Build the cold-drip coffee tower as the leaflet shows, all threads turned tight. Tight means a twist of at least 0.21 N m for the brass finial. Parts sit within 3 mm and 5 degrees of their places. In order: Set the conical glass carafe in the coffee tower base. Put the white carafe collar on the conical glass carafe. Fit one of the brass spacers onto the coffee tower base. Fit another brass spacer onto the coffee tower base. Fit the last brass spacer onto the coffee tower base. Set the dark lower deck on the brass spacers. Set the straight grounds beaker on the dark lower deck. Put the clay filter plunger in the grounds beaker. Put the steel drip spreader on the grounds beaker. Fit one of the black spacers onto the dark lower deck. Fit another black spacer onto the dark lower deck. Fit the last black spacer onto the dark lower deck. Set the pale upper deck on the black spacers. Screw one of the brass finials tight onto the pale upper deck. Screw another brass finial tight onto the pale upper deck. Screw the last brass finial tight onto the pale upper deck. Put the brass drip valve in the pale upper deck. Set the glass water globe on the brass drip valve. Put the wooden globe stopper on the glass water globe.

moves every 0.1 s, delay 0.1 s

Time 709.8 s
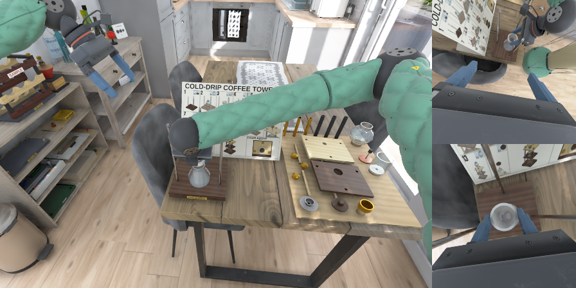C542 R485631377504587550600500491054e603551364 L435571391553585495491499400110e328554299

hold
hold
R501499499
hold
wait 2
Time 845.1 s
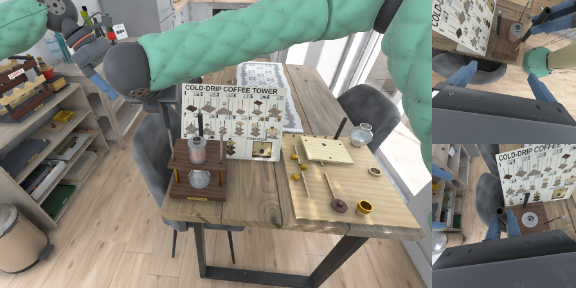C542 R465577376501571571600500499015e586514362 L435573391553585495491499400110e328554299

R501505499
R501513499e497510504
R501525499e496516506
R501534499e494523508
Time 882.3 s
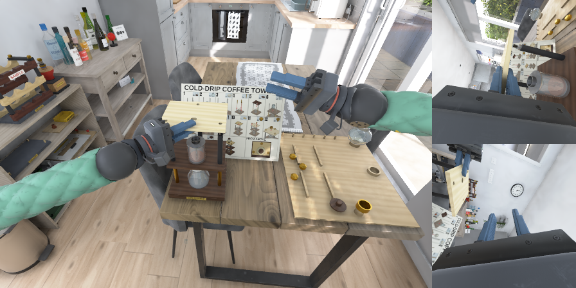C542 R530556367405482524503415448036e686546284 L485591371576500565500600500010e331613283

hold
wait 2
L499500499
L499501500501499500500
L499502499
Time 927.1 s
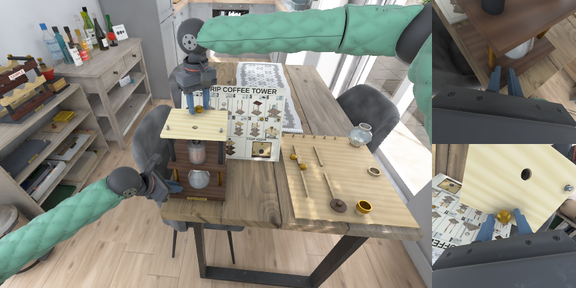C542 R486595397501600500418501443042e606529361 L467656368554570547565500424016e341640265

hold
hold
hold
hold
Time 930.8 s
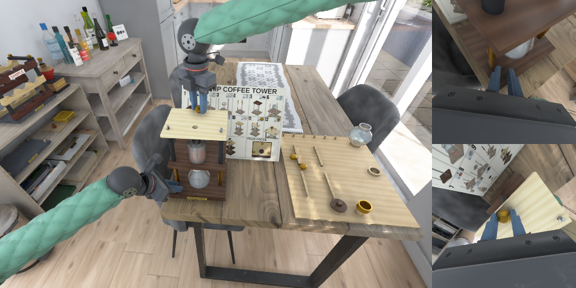C542 R486595398500600500576500435027e596495352 L468656368554570547565500424016e341640265

R501498499500520500500
R502498499501520500500
R502498499501521500500e490493499
R501498499500520500500
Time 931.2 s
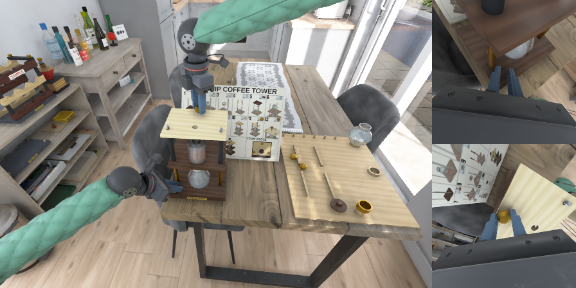C542 R486595398500600501554500416028e595493351 L468656368554570547565500424016e341640265

R501498498500519500500
R501499499500512500500
hold
hold
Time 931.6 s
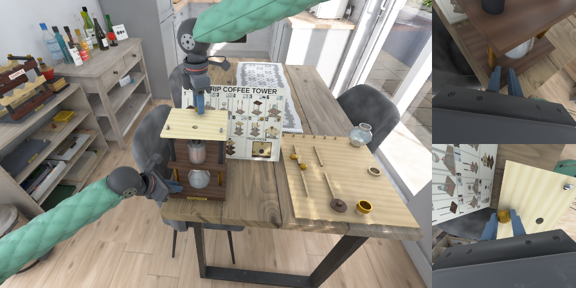C542 R486595398501600500535500406027e592489350 L468656368554570547565500424016e341640265

R501499499500500500515
hold
hold
hold
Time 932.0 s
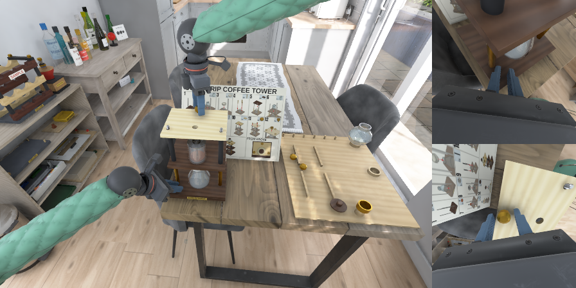C542 R486595398501600500534500406042e592489350 L468656368554570547565500424016e341640265

R501498499
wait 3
R501490499
R503482499500500500506
R510478499e506495495
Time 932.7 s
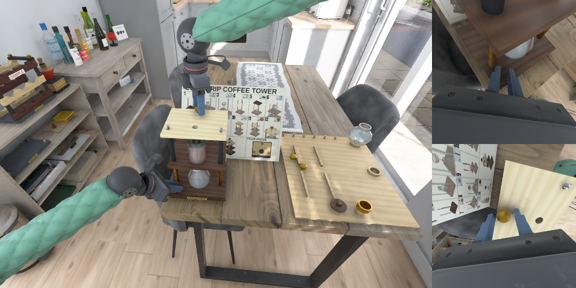C542 R486594398501600500534500406042e593489350 L468656368554570547565500424016e341640265

R519479500500498500500e514496493
R531486501500491500500e526504494
R542495502500484500500e536512494
R551505502500482500500e542517493
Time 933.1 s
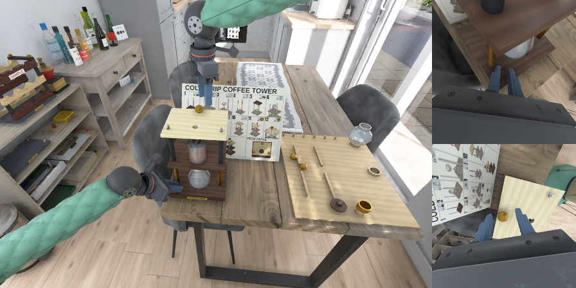C542 R494586398501600501540500408048e601486346 L468656368554570547565500424016e341640265

R553511501500484500500e542519493
R551517500499485500500e541525494
R548522500499484500500e543540498
R548528500500482500500e543543497
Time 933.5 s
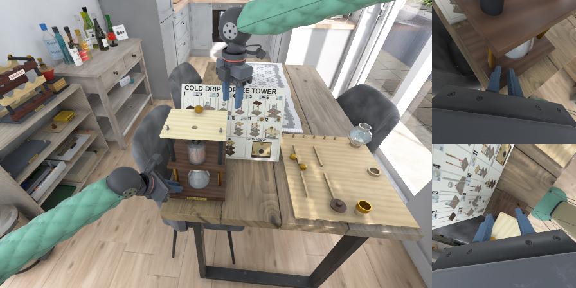C542 R518592399500600500564500423048e625498341 L467656368554570547565500424016e340640265

R546530499500482500500
R545533498500483500500
R543534498500484500500e532537492
R543535498500483500500e532542491
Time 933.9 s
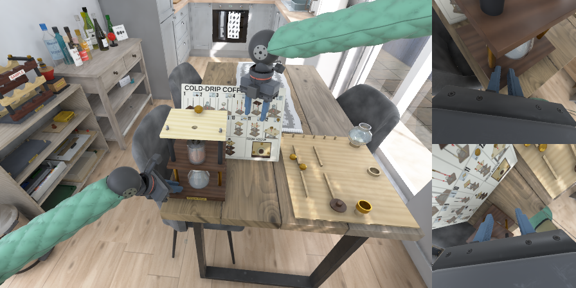C542 R535604399500600500580500440048e638509337 L467656368554570547565500424016e340640265

R543535498500483500500e529537489
R543534497500483499500e526530487
R542533497500484499500e524533487
R542533496500485500500e526538484
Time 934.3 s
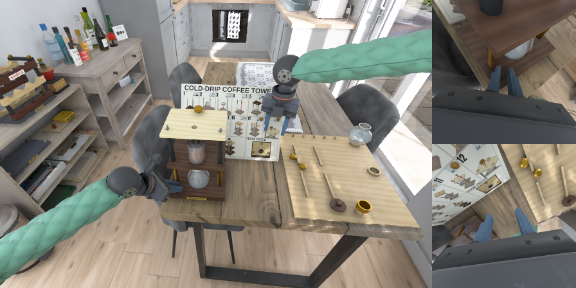C542 R553620398500600500593500463048e652524330 L467656368554570547565500424016e340640265

R543533496500485500500e523532483
R544532496500485500500e520522482
R544532495500484500500e519523482
R538530495501485500500e518528482
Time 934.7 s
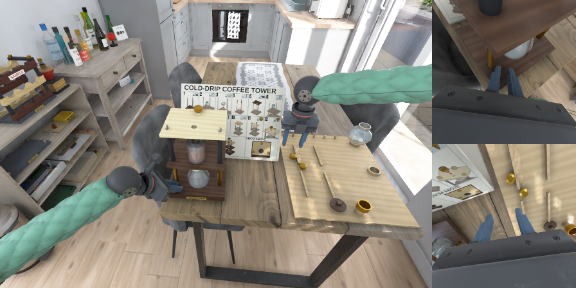C542 R572634397500600499599500485048e664536321 L467656368554570547565500424016e340640265

R532529495500487499500e514526486
R521524497500493499500
R510517499
R503509499
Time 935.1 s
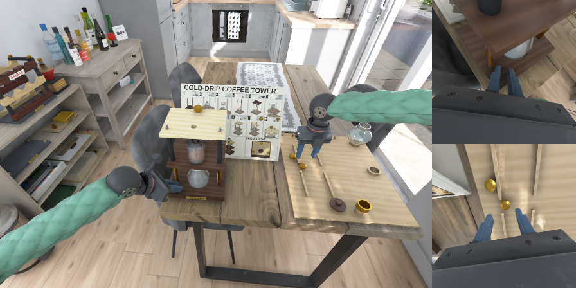C542 R587648396500600500600500503048e670547314 L467656368554570547565500424016e340640265

hold
R499498499
hold
hold
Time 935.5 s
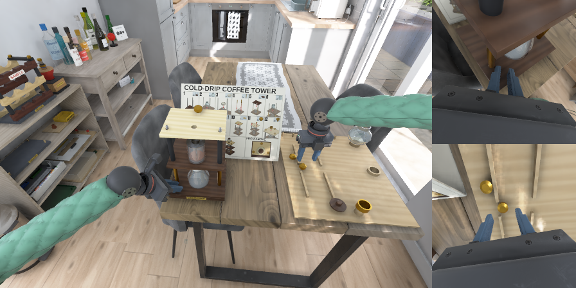C542 R587650396500600500600500503048e671547314 L467656368554570547565500424016e340640265

hold
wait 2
R497498500
hold
hold
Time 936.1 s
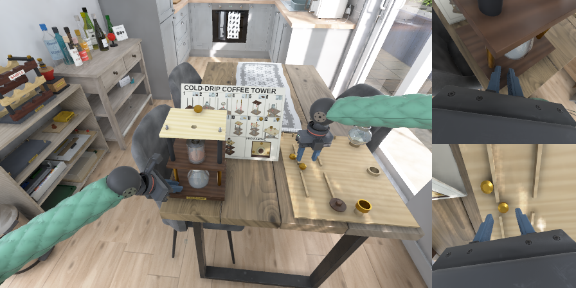C542 R587650396500600500600500503048e670547314 L467656368554570547565500424016e340640265

R499498499
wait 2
R499500499
R499504499
R499509499
R499514500
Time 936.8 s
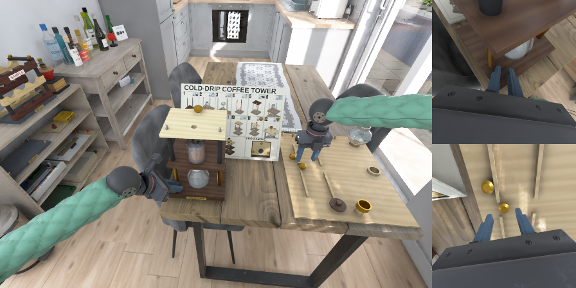C542 R587651396500600500600500503048e670548315 L467656368554570547565500424016e340640265

R499517499
R499518499e494505509
R500513499e494504508
R500507499e495503507 Le503502502
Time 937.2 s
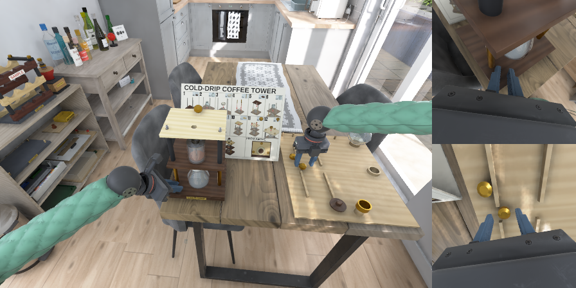C542 R586658396500600500600500503048e669550317 L467656368554570547565500424016e340640265

R499502499
hold
hold
R500499500500500500472
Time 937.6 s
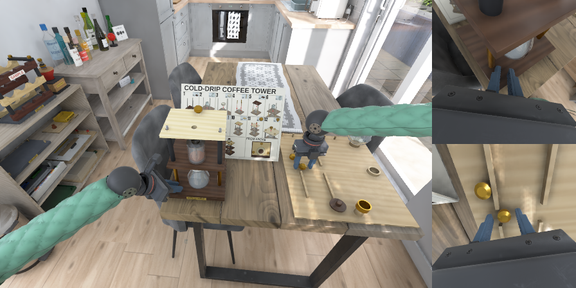C542 R587661396500600500600500503048e669551317 L467656368554570547565500424016e340640265

hold
R499498499
hold
hold
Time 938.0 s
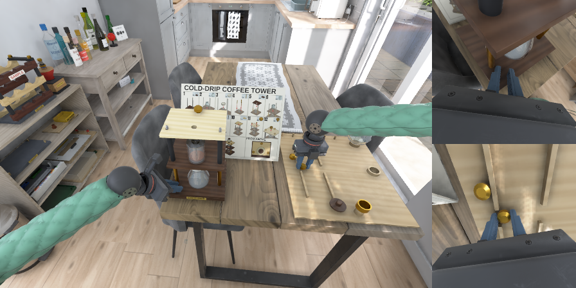C542 R587661396500600500600500503027e668551317 L467656368554570547565500424016e340640265

hold
R499490499
R497481498500499500504
R491471496500497500500
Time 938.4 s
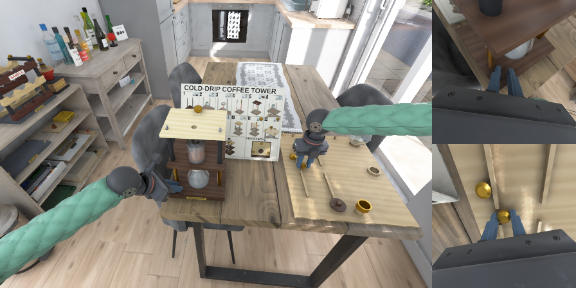C542 R586659396500600500600500503027e669550317 L467656368554570547565500424016e340640265

R485465493500495500500e498488502
R481463492500489500500e496487504
R478464491500483500500e494486506
R476465490500481500500
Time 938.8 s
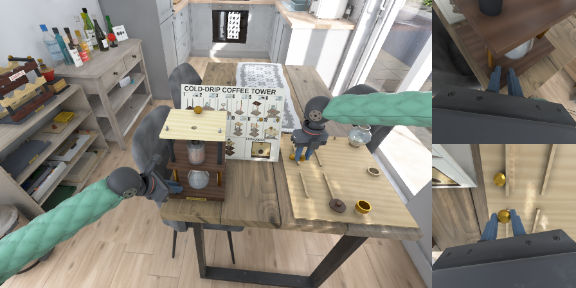C542 R579643393500600500598500519027e669544316 L467656368554570547565500424016e340640265

R473460489500481500500
R472460487500482500500
R470460487500482500500e488484512
R469460488499481500500e486482514
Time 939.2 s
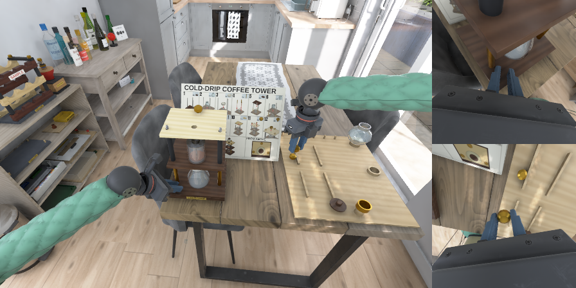C542 R569628389500600501591500543027e668540317 L467656368554570547565500424016e340640265

R469462490500481500500e486483514
R467463492500481500500e483485517
R465465493500481500500e479483520
R466469495500482500500
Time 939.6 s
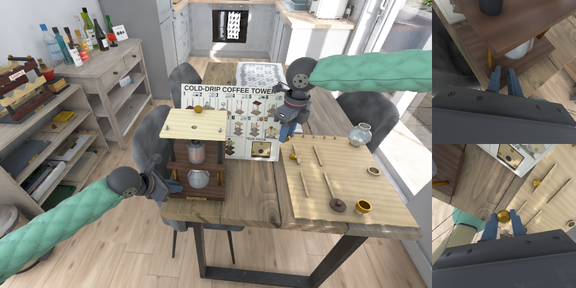C542 R553611385500600500572500569027e661530323 L467656368554570547565500424016e340640265

R466472496500482500500
R468475497500481500500
R470479499500481500500e478489519
R471481500500481500500e476488519
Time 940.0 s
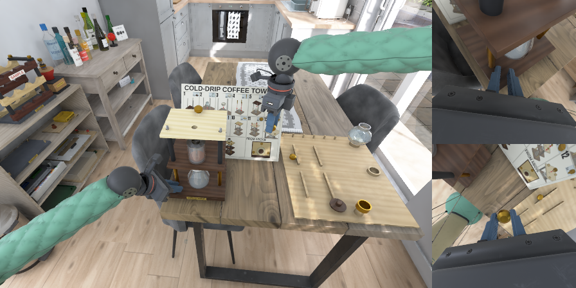C542 R540601384500600500550500586027e652525331 L467656368554570547565500424016e340640265

R471482501500481500500
R470483502500481500500
R469485502500481500500
R468486503500481500500e473493520
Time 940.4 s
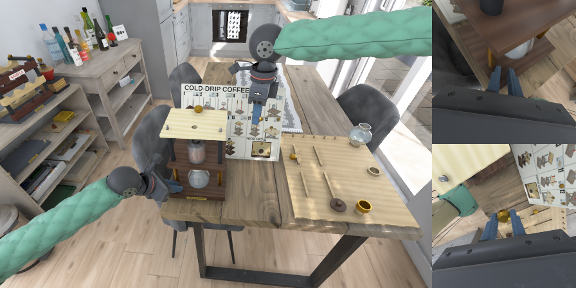C542 R529595385500600500527500596027e645521336 L467656368554570547565500424016e340640265

R468486504500482501500e472493519
R468487504500482501500
R468488505501481500500
R469488504501481500500
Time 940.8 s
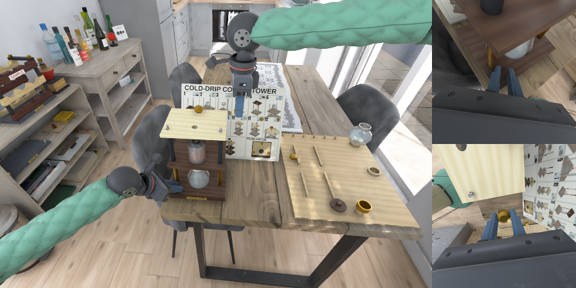C542 R515590387500600500499500600027e635518343 L467656368554570547565500424016e341640265

R471489503500481500500e471498517
R472491502500481500500e473498515
R473491502500481500500e473500515
R475492500500482500500e476502513
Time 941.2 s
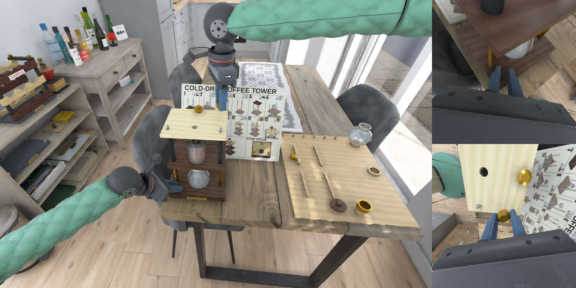C542 R502586388500600500471500596027e623516350 L467656368554570547565500424016e341640265

R475491500500482501500e477502512
R476492498500481501500e477503512
R475492497501481500500e476503512
R475493496501481500500e474504512
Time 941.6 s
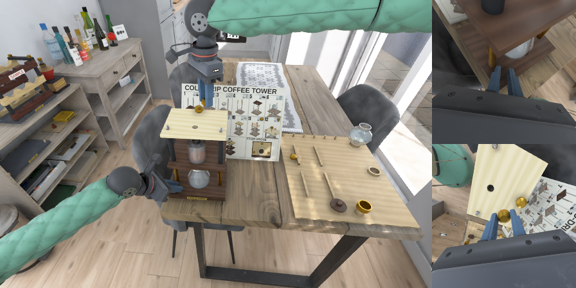C542 R491583388500600500445500584027e614516354 L467656368554570547565500424016e341640265

R476494495500482500500e476504511
R477495493500481501500e477504510
R479496491500482501500e480504508
R482497489500482500500e481505508
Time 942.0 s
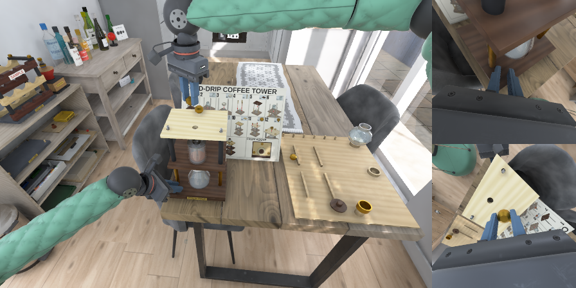C542 R480581386500600500424500565027e605516358 L467656368554570547565500424016e341640265

R484498489500481500500e482507508
R485498488500481500500e484506507
R487499488500481500500e486506506
R488499489500481501500e487507506
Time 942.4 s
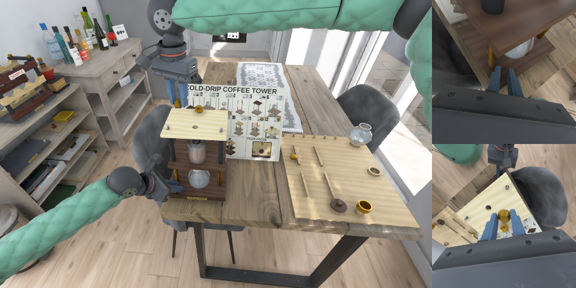C542 R472580381500600500407500538027e597517361 L467656368554570547565500424016e341640265

R489500490500481501500e488509506
R491500491500481500500e489507505
R491501491500483500500
R490503491500489500500
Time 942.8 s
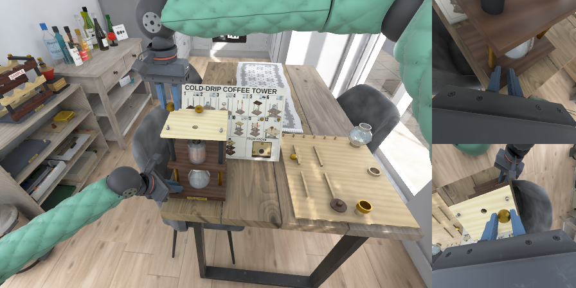C542 R468581377500600500401500514027e594518362 L468656368554570547565500424016e341640265

R490506491
R494506494
R499505497
R501503499
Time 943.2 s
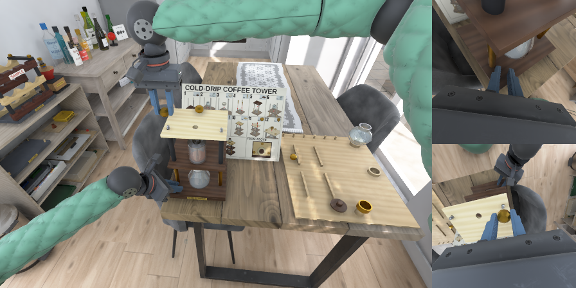C542 R464584375500600500400500507027e590520364 L468656368554570547565500424016e341640265

R501502499
hold
hold
R501499499
hold
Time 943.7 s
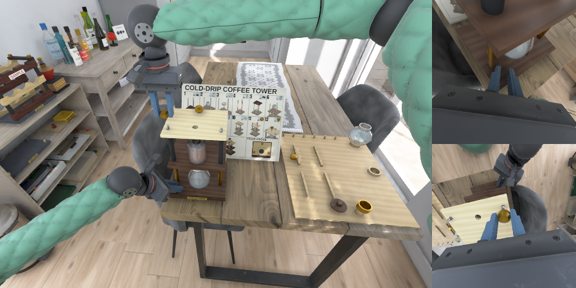C542 R464585375500600500400500508027e590521364 L468656368554570547565500424016e341640265

hold
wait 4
R503499499
hold
hold
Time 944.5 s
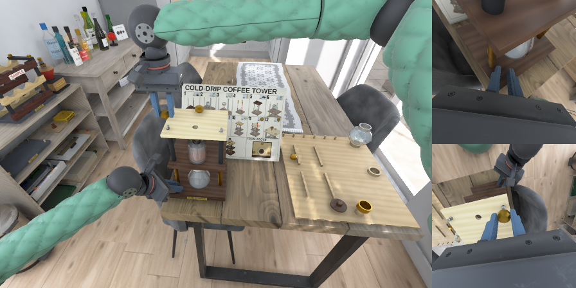C542 R465585375500600500400500508027e590521364 L468656368554570547565500424016e341640265

hold
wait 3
R502502498
R502506498501500500500
R502508499
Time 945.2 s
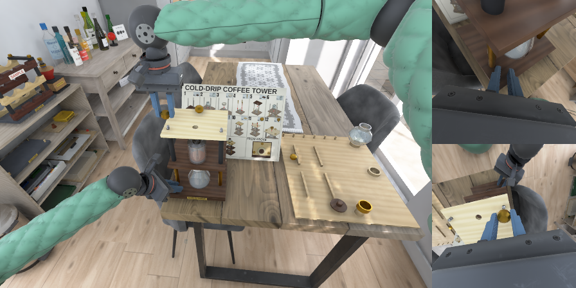C542 R465586375500600500400500508027e591522364 L468656368554570547565500424016e341640265

R501509499
R501508499
R501506499
R501504499e498502501
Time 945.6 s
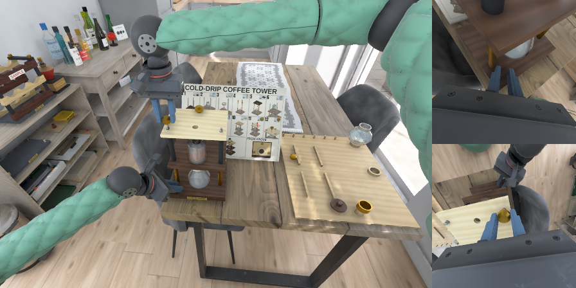C542 R465590374500600501400500508027e590523365 L468656368554570547565500424016e341640265

R501503499
R501503499
R501504500
hold
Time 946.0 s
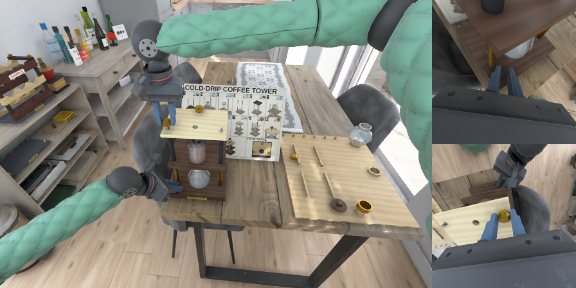C542 R465592374500600501400500508027e590523365 L468656368554570547565500424016e341640265

hold
hold
R501500498
R501502499500504500500
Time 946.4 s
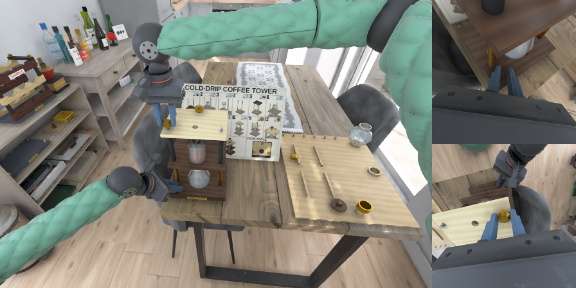C542 R465593375500600501400500508027e590524365 L468656368554570547565500424016e341640265

R501502499500522500500
R501500499500541500500e496495500
R501500499500551500500
R501500499500553500500e496489498
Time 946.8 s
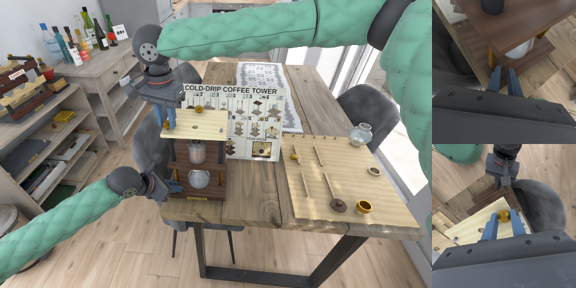C542 R465594375500600501416500555027e589522365 L468656368554570547565500424016e341640265

R501500499500554501500
R501500499500552501500e495490498
R501500499500553500500
R501500499500552500500e494490498
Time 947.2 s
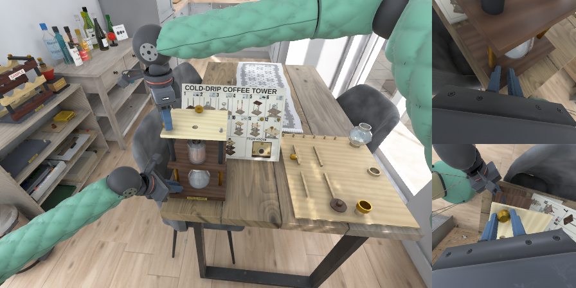C542 R465594375500600500480500598027e588516363 L467656368554570547565500424016e341640265

R501500499500554500500
R501500499501553500500e494488497
R501500499501552500500
R501500499500552500500e493488497
